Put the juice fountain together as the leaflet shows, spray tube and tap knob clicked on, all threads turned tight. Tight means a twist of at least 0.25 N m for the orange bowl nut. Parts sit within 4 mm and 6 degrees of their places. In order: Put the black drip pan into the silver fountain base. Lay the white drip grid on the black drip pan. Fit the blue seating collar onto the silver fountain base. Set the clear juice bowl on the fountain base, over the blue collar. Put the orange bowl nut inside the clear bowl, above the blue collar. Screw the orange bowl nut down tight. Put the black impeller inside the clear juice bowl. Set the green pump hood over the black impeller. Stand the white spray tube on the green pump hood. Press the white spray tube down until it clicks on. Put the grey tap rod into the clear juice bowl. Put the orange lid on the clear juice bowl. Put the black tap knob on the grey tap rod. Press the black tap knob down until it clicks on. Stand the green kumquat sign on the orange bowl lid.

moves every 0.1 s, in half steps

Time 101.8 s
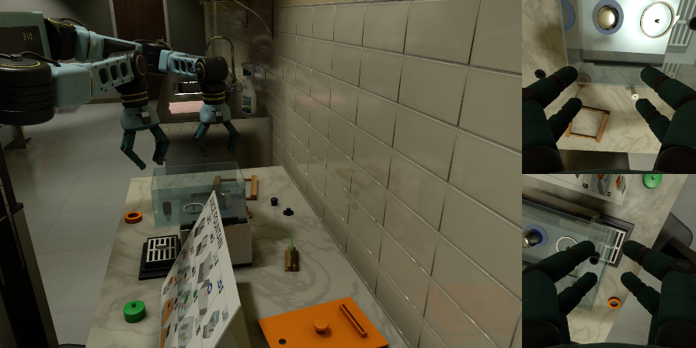C522 R431582474511599495413507451025t519479631i519520631m481521631r481479631e405527403 L468589518502600500403502475059t519538631i519462631m481463631r481537631e415533574

R516442380484440483500 L394524583501470504500
R516446378484438483500 L395540579501466504500
R516448378484438483500 L396550575500464502500
R516450378483438481500 L394558569500462502500
R515450376483438481500 L396566564500462502500
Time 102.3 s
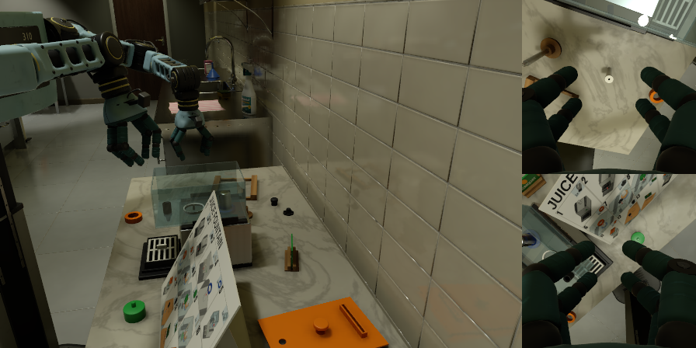C522 R436569447529596493448510415025t519479631i519520631m481521631r481479631e394518381 L444599535501600500413501451059t519538631i519462631m481463631r481537631e399533594

R513450376483440481500 L396572558500460502500
R513452374484440483500 L399576551500460502500
R511452375486444483500 L400580547500460502500
R511454375486446485500 L401582543500460502500
R512456380487454487500 L400586537500460502500
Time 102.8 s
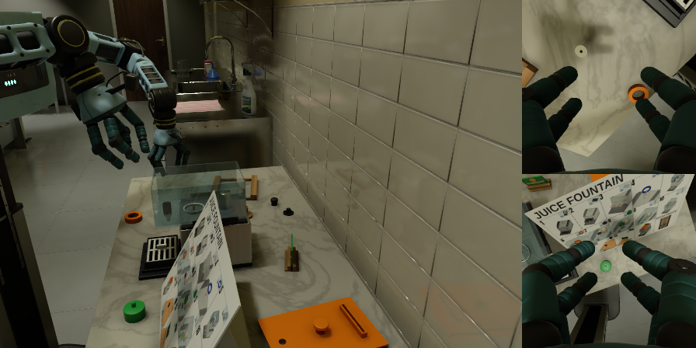C522 R439559421542591499488505401025t519479631i519520631m481521631r481479631e370515363 L424615546500600501431501428059t519538631i519462631m481463631r481537631e384532603

R510460389489460488500 L401586532498460500500
R509468412492470490500 L400588530498460500500
R506476435494480493500 L401590526498462500500
R502486463 L401590524500464500500
R500494484498496498500 L402590520500468500500
